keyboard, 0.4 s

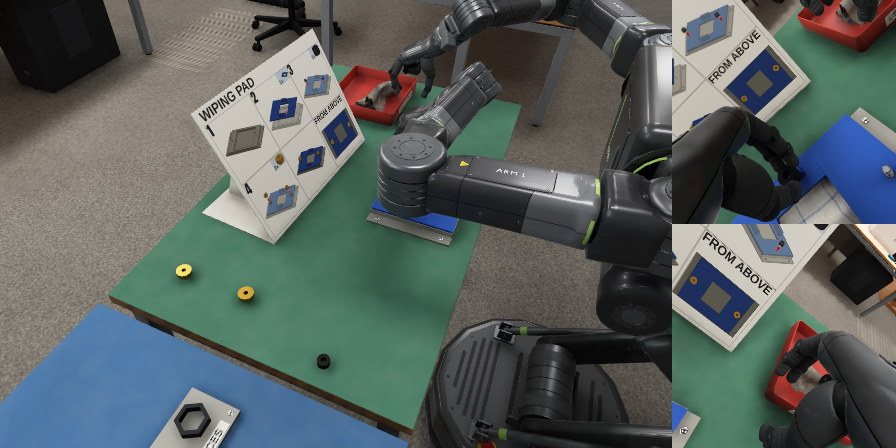R 185 578 1038, 0 100 0, -91 0 42, 50, tips 15 14 124, 24 79 125, 7 79 125, -10 41 66, -22 39 59. L 183 629 864, 0 100 0, 81 0 -58, 13, tips 15 -32 124, 24 -58 126, 6 -63 125, -10 -43 56, -22 -42 51. Base. Camera 720, 0 71 71, 100 0 0

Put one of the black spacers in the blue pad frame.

L> d62 r1 w43 q1 x13
